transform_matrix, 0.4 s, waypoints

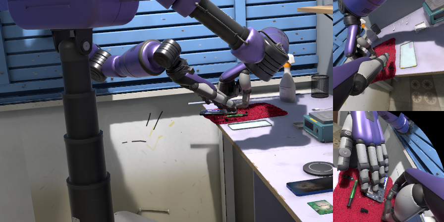R 640 -300 9, -6 0 -100, -33 95 2, 0, tips 29 72 195, 31 99 198, 12 78 112, -17 74 101, -38 72 92. L 385 -294 5, -6 1 -100, -98 21 6, 51, tips 97 -182 130, 47 -251 169, 8 -268 179, -31 -254 171, -70 -215 149. Camera -1068 -1310 526, 75 62 -25, 62 -78 -7
right matrix: -0.943 -0.326 -0.064 0.640 -0.326 0.945 -0.003 -0.300 0.062 0.018 -0.998 0.009; gripper: 0.000; thumb: 0.029 0.072 0.195; index: 0.031 0.099 0.198; middle: 0.012 0.078 0.112; ring: -0.017 0.074 0.101; little: -0.038 0.072 0.092
left matrix: -0.206 -0.977 -0.059 0.385 -0.979 0.206 0.013 -0.294 -0.001 0.061 -0.998 0.005; gripper: 0.051; thumb: 0.097 -0.182 0.130; index: 0.047 -0.251 0.169; middle: 0.008 -0.268 0.179; ring: -0.031 -0.254 0.171; little: -0.070 -0.215 0.149

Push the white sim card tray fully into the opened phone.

right matrix: -0.931 -0.359 -0.068 0.646 -0.359 0.933 -0.005 -0.298 0.065 0.020 -0.998 0.011; thumb: 0.029 0.075 0.194; index: 0.031 0.096 0.197; middle: 0.012 0.078 0.113; ring: -0.018 0.074 0.100; little: -0.037 0.072 0.092
left matrix: -0.201 -0.974 -0.103 0.384 -0.980 0.200 0.022 -0.293 -0.001 0.105 -0.994 0.002; gripper: 0.050; thumb: 0.098 -0.182 0.130; middle: 0.006 -0.264 0.183; ring: -0.031 -0.253 0.171; little: -0.070 -0.215 0.148
